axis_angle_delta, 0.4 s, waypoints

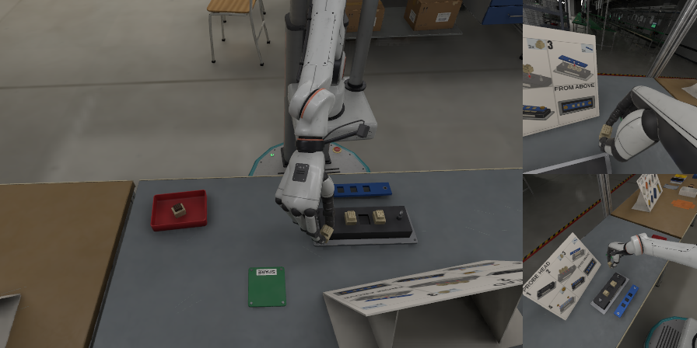R 695 -124 111, 20 30 -93, 82 -57 -1, 14, tips 21 42 177, 22 90 178, 10 64 89, -14 60 80, -31 59 73. Base. Camera 1148 -279 840, -66 2 -75, 7 100 -4

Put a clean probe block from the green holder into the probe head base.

position: -5.1 9.9 -0.1; rotation: 0.19 -0.06 0.98 28.3; gripper: 0.0; thumb: 0.1 1.3 -0.3; index: 0.2 -1.2 -0.3; middle: 0.0 0.0 0.0; ring: 0.0 0.0 0.0; little: 0.1 -0.1 0.0
base: 0.0 0.0 0.0
